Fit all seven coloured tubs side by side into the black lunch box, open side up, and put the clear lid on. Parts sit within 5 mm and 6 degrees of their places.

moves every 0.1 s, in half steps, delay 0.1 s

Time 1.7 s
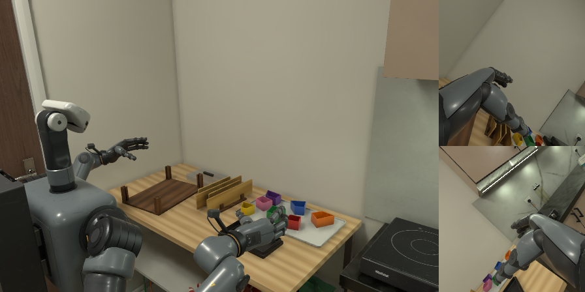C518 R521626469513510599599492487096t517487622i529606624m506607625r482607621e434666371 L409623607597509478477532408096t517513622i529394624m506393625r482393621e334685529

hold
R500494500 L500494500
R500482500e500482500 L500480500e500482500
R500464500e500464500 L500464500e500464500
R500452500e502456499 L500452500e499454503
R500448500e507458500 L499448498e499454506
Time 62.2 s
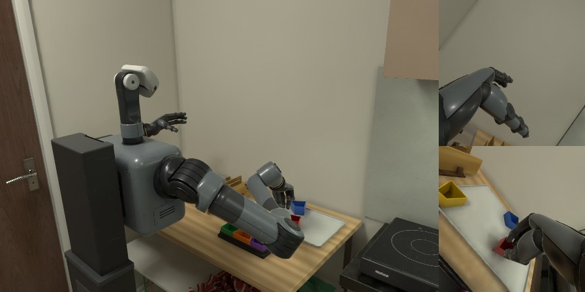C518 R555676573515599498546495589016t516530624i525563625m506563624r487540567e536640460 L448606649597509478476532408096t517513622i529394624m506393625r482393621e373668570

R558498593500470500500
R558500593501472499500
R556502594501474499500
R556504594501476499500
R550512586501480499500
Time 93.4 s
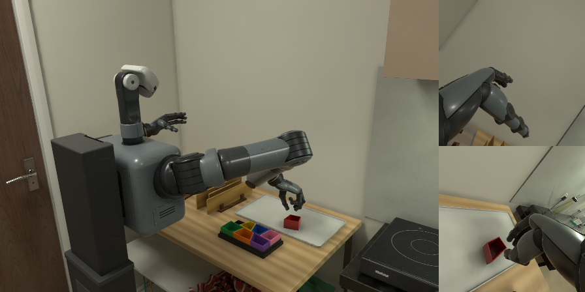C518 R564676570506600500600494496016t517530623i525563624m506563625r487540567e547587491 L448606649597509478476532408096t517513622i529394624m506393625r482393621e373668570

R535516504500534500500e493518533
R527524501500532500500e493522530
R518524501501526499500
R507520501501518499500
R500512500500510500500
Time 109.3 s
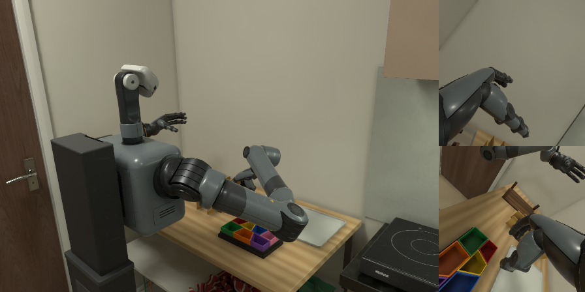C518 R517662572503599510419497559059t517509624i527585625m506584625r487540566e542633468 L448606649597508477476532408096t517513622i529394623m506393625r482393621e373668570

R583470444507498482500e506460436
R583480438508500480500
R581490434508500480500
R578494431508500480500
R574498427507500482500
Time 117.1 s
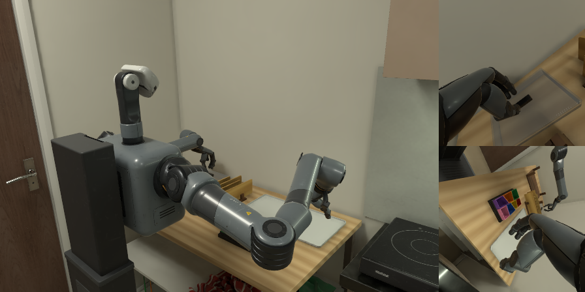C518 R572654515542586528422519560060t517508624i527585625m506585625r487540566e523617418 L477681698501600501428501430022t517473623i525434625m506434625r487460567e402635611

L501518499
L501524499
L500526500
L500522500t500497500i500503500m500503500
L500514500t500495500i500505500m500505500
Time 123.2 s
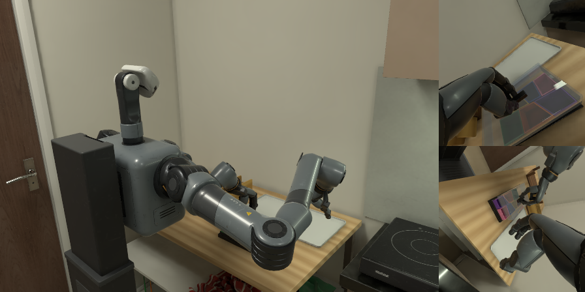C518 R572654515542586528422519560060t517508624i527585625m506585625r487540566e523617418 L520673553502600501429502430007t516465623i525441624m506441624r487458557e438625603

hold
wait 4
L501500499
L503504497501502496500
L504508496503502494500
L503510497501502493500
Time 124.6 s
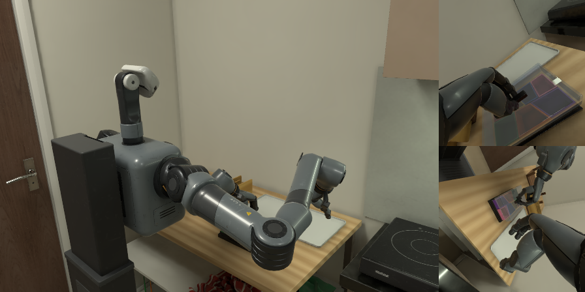C518 R572654515542586528422518560060t517508624i527585625m506585625r487540566e523617418 L520676552511599503428510431007t516465623i525441624m506441624r487458557e436627603

L493510499503500491500
L496510499501500496500
L497510500
L500510500
L503508500
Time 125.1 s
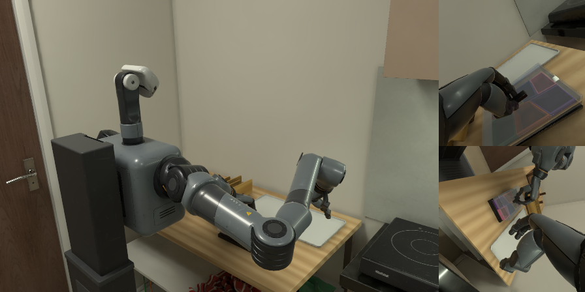C518 R572654515542586528422519560060t517508624i527585625m506585625r487540566e523617418 L520679552515599504428514432007t516465623i525441624m506441624r487458557e435629603

L507504501
L510504501499500501500
L510506501497500506500
L507508501496500510500e510492496
L507508501497500511500
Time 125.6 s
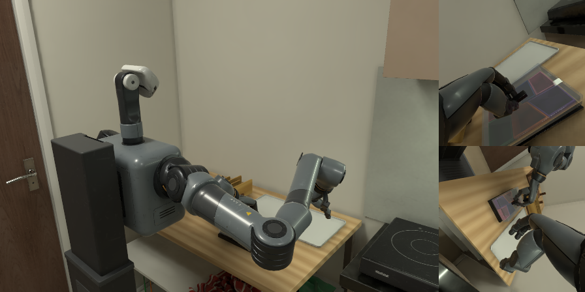C518 R572654515542586528422519560060t517508624i527585625m506585625r487540566e523617418 L521681552512599503428511431007t516465623i525441624m506441624r487458557e436629602

L504508501497500509500t507467484i499518493m500518490r500499499
L501508501499500507500
L497508503499500504500
L496506501
L497504500
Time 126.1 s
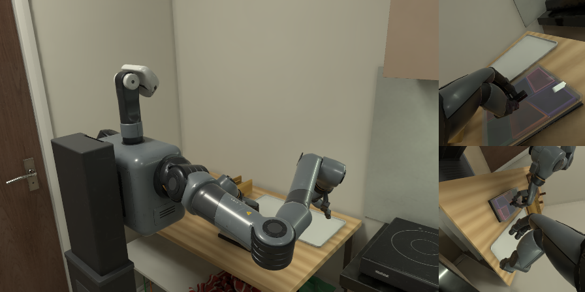C518 R572654515542586528422518560060t517508624i527585625m506585625r487540566e523617418 L522683552505600501427504431008t517465623i525441624m506442624r486457556e437629601

L500504500
L500504500
L500506500
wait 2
L500500500500500500500
hold
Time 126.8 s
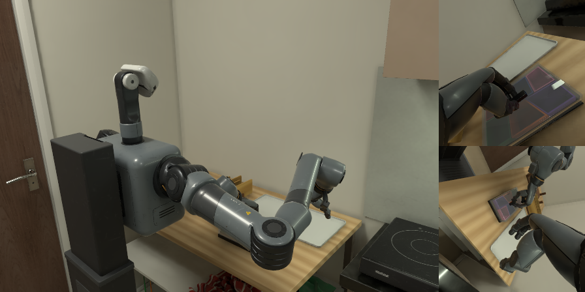C518 R572654515542586528422519560060t517508624i527585625m506585625r487540566e523617418 L522684552506600501427505431007t517465623i525441624m506442624r486457556e437629601

hold
hold
L500498500
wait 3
L500502500t503476490i499513495m500513493
L500504500t501493498i500504499m500504498
L499506501500500503500t500501500i500499500m500499500
Lt500501500i500498500m500499500
Lt500501500i500498500m500498500
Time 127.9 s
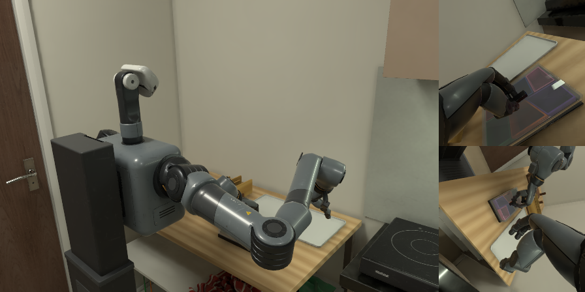C518 R572654515542586528422519560060t517508624i527585625m506585625r487540566e523617418 L522684552505600501427505431010t517467623i525440625m506441624r486457556e437629601

Lt500502500i500498500m500498500
Lt500506500i501495500m500494500r500501502
Lt500508501r500502506
Lt500508501m500495500r500503506
Lt500507501r500502506
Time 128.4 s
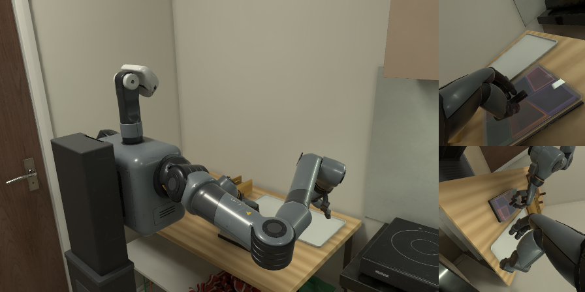C518 R572654515542586528422519560060t517508624i527585625m506585625r487540566e523617418 L522684553505600501427504431019t517470623i525434625m506435624r487459560e437629601

Lt499507501m500499500r500500505
L499504499500500500500r500500504
Lt499506501
hold
L499500499t499510501i500496500m500496500
L499488499t499516501i501490500m500491500
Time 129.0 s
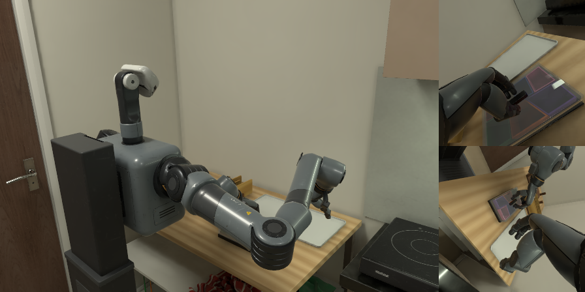C518 R572654515542586528422519560060t517508624i527585625m506585625r487540566e523617418 L522684553505600501428504431025t517474623i525433625m506433624r487460567e437629601

L499470499501500499500t500522500i501486500m500486500
L499440501503500491500t500513499i501486500m500486500
L497418503504500484500t501504499e496470518
L496404507507500476500t500498500
L493402513508500469500
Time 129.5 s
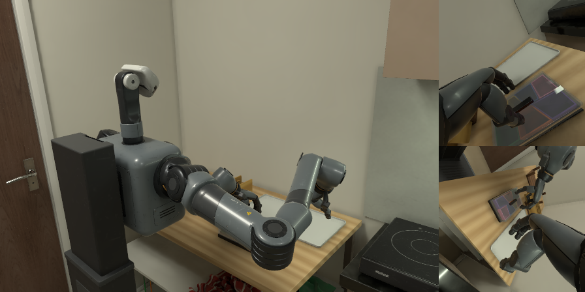C518 R572654515542586528422518560060t517508624i527585625m506585625r487540566e523617418 L522672553511599503428509431061t516494623i527416625m506416624r487460567e437625603

L490412518510500467500
L485424530510500465500t500499500e464478529
L479440550511498463500e442478539
L472460568510498465500e421480543
L470482577508500472500e409488539
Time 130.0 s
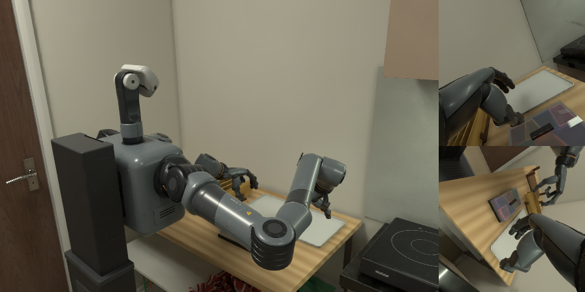C518 R573654515542586528422518560060t517508624i527585625m506585625r487540566e523617418 L519650560541591511436537433060t517492624i527415625m506415624r487460567e427619611

L473498574505500480500e411492531
L481504554504500487500e438492518
L488504533501500493500
L494502514500500497500
hold
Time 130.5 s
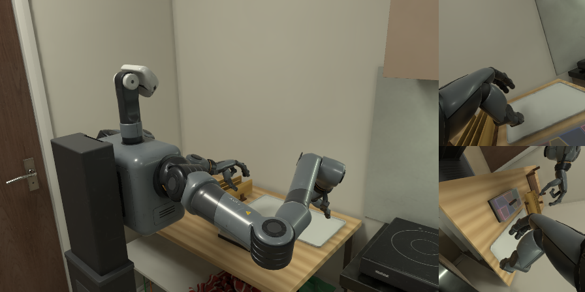C518 R572654515542586528422518560060t517508624i527585625m506585625r487540566e523617418 L514647577556582514443551435060t517492624i527415625m506415624r487460567e408616618

hold
hold
hold
hold
hold
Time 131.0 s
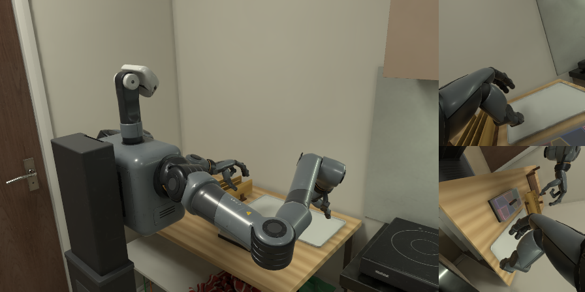C518 R572654515542586528422519560060t517508624i527585625m506585625r487540566e523617418 L514648577556581514443551435060t517492624i527415625m506415624r487460567e408616618

hold
hold
hold
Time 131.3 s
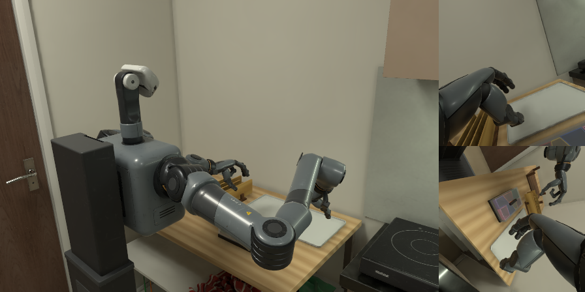C518 R572654515542586528422519560060t517508624i527585625m506585625r487540566e523617418 L514647577556581514443551435060t517492624i527415625m506415624r487460567e408616618

hold
hold
hold
L500500500
done
